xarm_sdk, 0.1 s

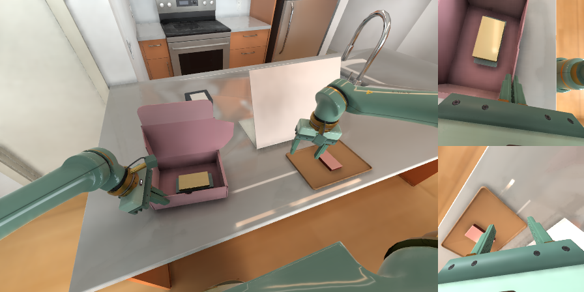R 389 -424 84, 0 1 -100, 55 84 0, 68. L 385 55 55, -7 -49 -87, -99 14 0, 3. Base. Camera 125 -26 521, 65 -22 -73, -32 -95 0
right.set_servo_cartesian([389.4, -424.2, 84.4, 179.9, -0.4, 146.9])
right.set_gripper_position(527)
left.set_servo_cartesian([384.9, 55.4, 55.1, 179.9, -29.9, -98.0])
left.set_gripper_position(21)
base.move(0.0, 0.0, 0.0)

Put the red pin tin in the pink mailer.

right.set_servo_cartesian([380.6, -492.8, 77.9, 180.3, 0.2, 164.4])
left.set_servo_cartesian([385.0, 55.4, 55.3, 179.9, -30.0, -98.0])
left.set_gripper_position(0)
